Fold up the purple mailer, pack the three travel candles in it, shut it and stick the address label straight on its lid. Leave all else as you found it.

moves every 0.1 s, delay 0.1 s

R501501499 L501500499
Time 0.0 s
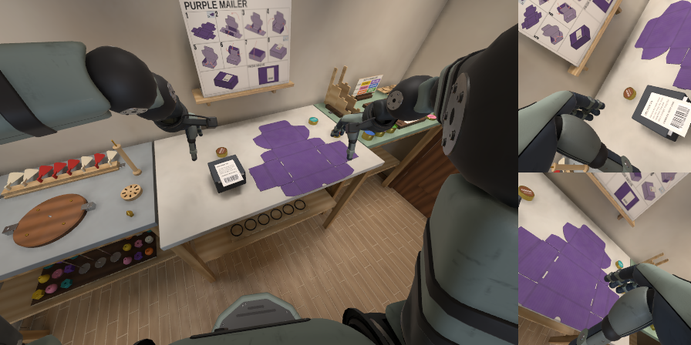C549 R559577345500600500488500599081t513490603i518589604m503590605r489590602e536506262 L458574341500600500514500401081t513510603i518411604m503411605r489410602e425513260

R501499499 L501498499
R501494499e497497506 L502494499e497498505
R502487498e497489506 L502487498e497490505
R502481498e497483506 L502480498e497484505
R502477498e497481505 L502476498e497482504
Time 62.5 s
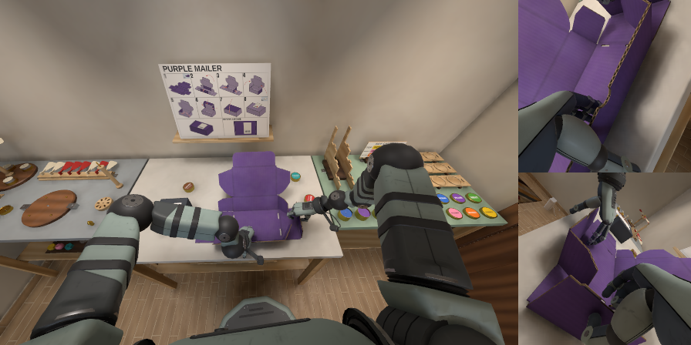C548 R539667334482598502402482512016t514517591i515553592m505536563r492534556e570564314 L489675312496599488475487404080t513507604i518415605m503414605r490414602e427590299

Ri501495500 Lm501486500
Ri501495500
Ri501495500
Ri500495500
Rt500503499i500499499m500500499 Lm502486499
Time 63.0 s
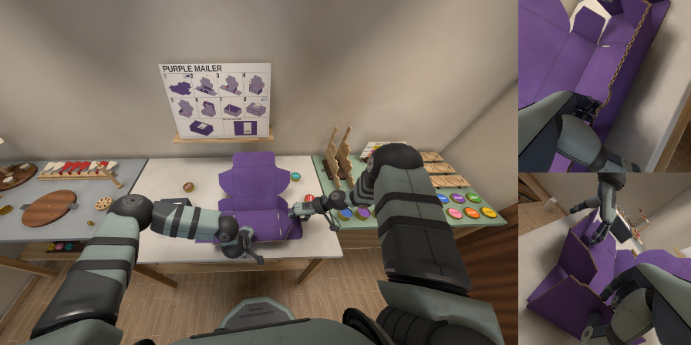C548 R539667334482598502402482512012t514517591i516545592m505536563r492534556e570564314 L489675312496599488475487404080t513507604i518415605m503414606r490414602e427590299

Rt501507498i501497497m500500498r500500498
Rt501511497i502494495m500500497
Rt501511497i502493495m500500497r500500497
Rt501511496i500493497m500500497 Lm502486498
Rt501511495i501493497m500500497r500500498
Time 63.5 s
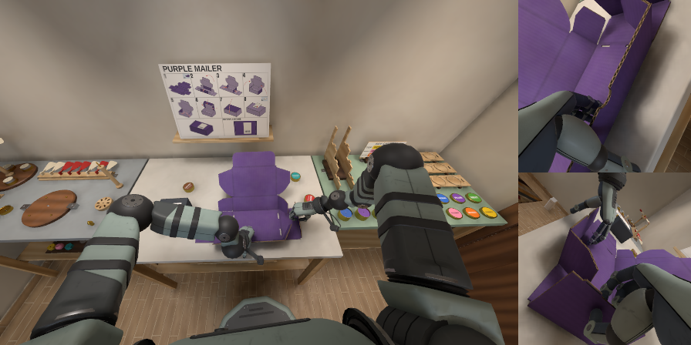C548 R539667334483598502402482512002t514524591i517540588m505537560r492534553e570564314 L489675312496599488475487404080t513507604i518415605m503414606r490414602e427590299

Rt501511495i502491496r500500498
Rt501511495i502490495m500500497r500500498
Ri502490494r500500498 Lm502486499
Rt501511494m500500498r500500498
Ri502491493m500500498r500500498
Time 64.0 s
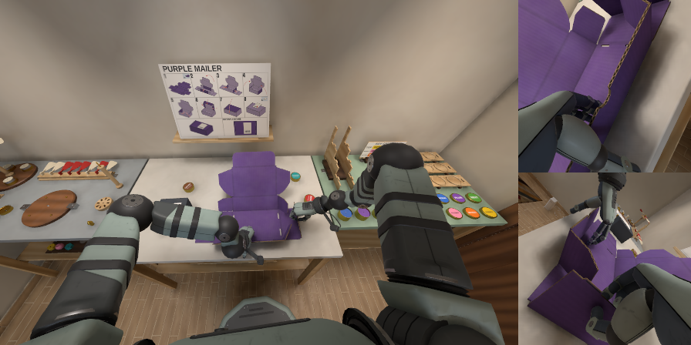C548 R539667334483598502402483512000t514525592i517539590m505537556r492534550e570564314 L489675312496599488475487404080t513507604i518415605m503414605r490414602e427590299

hold
Rm500500498r500501498
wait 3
Rr500501499
hold
R498500500
R495491501500497498500
R490480501499494494500
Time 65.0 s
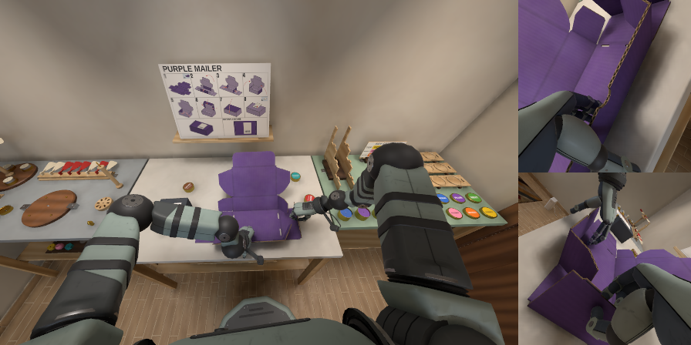C548 R539667334483599502402483512000t514525592i517539590m505537553r492536546e570563314 L489675312496599488475487404080t513507604i518415605m503414605r490414602e427590299

R484474500499494492500
R479474500499496491500
R475477499499499491500i502490492
R472481499500500491500
R469487499499500491500 Lm502486500
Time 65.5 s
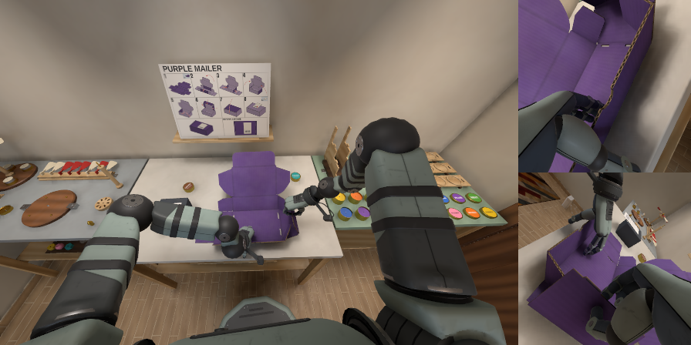C548 R531655334498600500400498505001t514525592i517539590m505537553r492536546e557548312 L489675312496599488475487404080t513507604i518415605m503414605r490414602e427590299

R467492499499499489500
R467497499499500487500 Lm502487500
R466501499499500486500e459492488
R466505499499500487500e468496490
R467509499499500487500e475501492 Lm502487499
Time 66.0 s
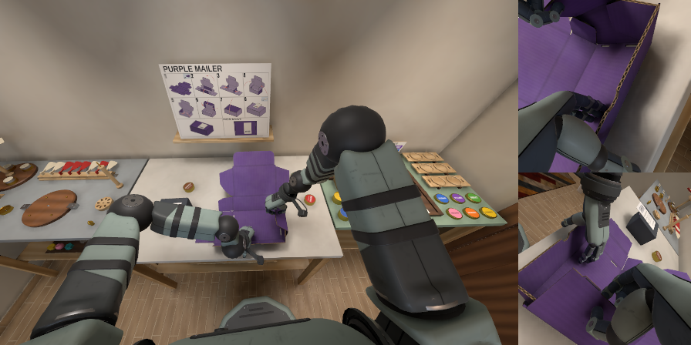C548 R516652333520598499402520505001t514525591i517540591m505537553r492536546e536540307 L489675312496599488475487404080t513507604i518415605m504414606r490414602e427590299

R469512499499500486500e477507495
R470515499499500485500i503488490e478512497
R470518499499499485500t500510495i503488489e477518499
R471520499499499486500e477523500
R478514499499500490500e483519500 Lm502487498
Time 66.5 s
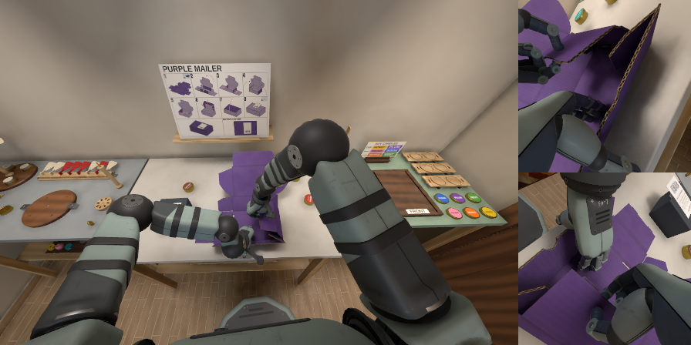C548 R502660332549587498413549504003t513524592i516541593m505537553r492536546e521547304 L489675312496599488476487404080t513507604i518415605m503414606r490414602e427590299

R487506499500500497500i503487486e494508500
R500494499500499506500e517493505
R512484499500499514500e539482510 Lt499499500m504489499
R522480500500499517500e551479510 Lt498499501m504490500
R529482500500499518500e553483508
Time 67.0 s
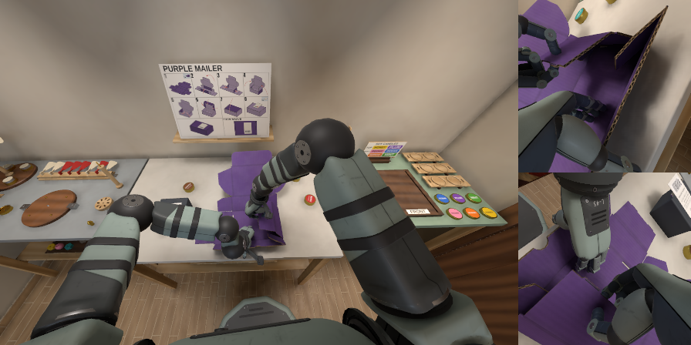C548 R505657333540592499408540505001t513525591i517540590m505537553r492536546e532543306 L489676312496599488476487404081t513507604i518415605m503412604r490414602e427590299

R534486500500500518500e555488506 Lt498499500m503491500
R538489500500500518500e558494505 Lt499498500
R541494500500500517500t502509497i503489491 Lm503492501
R542498500500499516500
R531501499500499511500 Lt500501500m503492501
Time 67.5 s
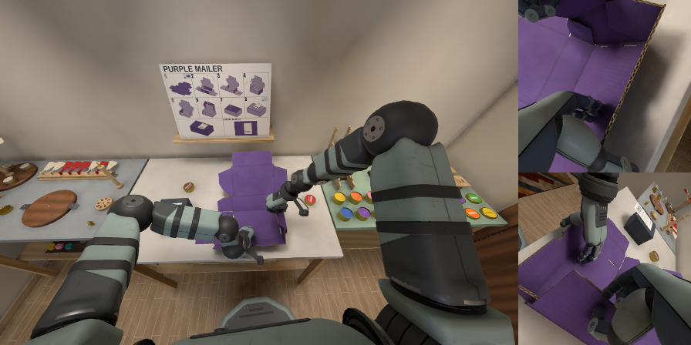C548 R520651334514599500401514505000t513526591i517539589m505537553r492536546e555539308 L489676312496599488476487404079t512506604i518415605m503413604r490414602e427590298

hold
hold
Lm503491501
L500510496
Ri503489490 Lt501500500
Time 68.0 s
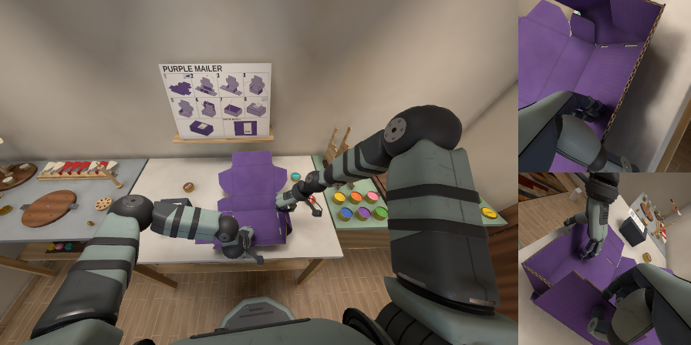C548 R525651334507600500400507505000t513526591i517539589m505537553r492536546e564541308 L489676312496599488476487404080t512507604i518415605m503414605r490414602e427590298

R501500500500500500500
hold
Lm503492501
hold
R500500501
hold
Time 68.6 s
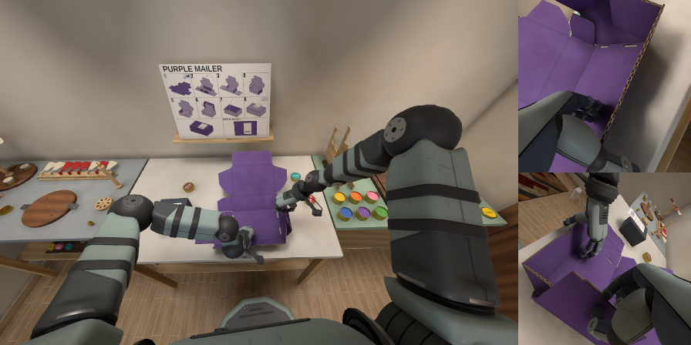C548 R525651334508600500400508505000t513526591i517539589m505537553r492536546e564540308 L489676312496599488476488404080t513507604i518415605m503414605r490414602e427590298

hold
hold
hold
Rt501505498i502494495
Rt500501500i500499500
Rt500499500i500501500 Lm504493500
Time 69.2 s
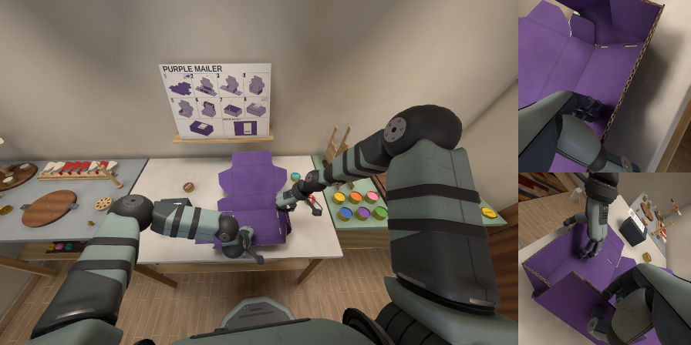C548 R525651334508600500400508504000t513526591i517539589m505537553r492536546e564540308 L489676312496599488476488404080t513507604i518415605m503414605r490414602e427590299

Ri500501500
R501501500t500498499i500501500
Rt500498500 Lm503493501
Rt499495500i499504501
Rt500494500i498511502m500500502r500499504 Lm503494501
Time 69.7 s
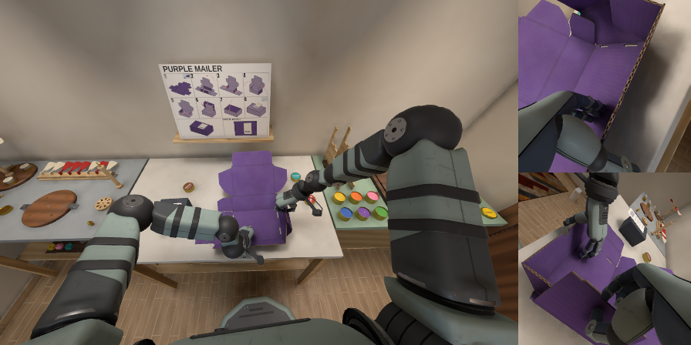C548 R525651334508600500400508505004t513523591i517540589m505537553r492536546e564541308 L489676312496599488476487404080t513507604i518415605m504414605r490414602e427590298

Rt500492501i498516502m500499506r500498506
R500500500t500492500i498516501m500500505r500498507
Rt499491500i498514500m500500505 Lm503494502
Rt500493501i499510500m500500504r500500503
Rt500496500i499506500
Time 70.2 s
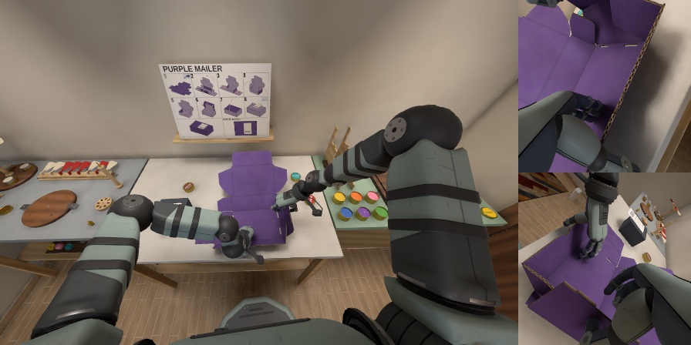C548 R525651334508600500400507505026t513510592i514561591m505537559r492533554e564541308 L489676312496599488476487404080t513507604i518415605m504414605r490414602e427590298

Rt500500499m500500502
Rr500500501
Rt500502499
R501494499
R502482498499500501500
